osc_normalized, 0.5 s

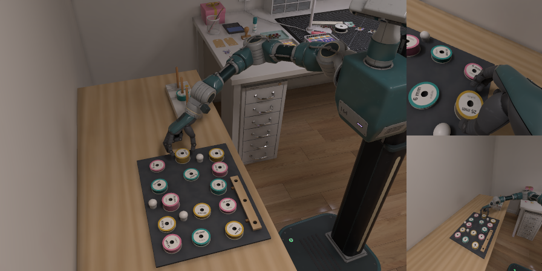R 583 -260 50, 3 33 -94, 100 -10 0, 62, tips 15 8 124, 24 85 125, 7 85 125, -10 40 66, -21 39 59. Base. Camera 825 700 948, -25 -72 -64, -94 34 -3

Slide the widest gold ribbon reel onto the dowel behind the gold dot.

[0.002, -0.001, -0.087, 0.000, 0.000, 0.000, -0.30, 0.000, 0.000, 0.000, 0.000, 0.000, 0.000, 0.000, 0.000, 0.000, 0.000, 0.000, 0.000, 0.000, 0.000, 0.000, 0.000, 0.000, 0.000]
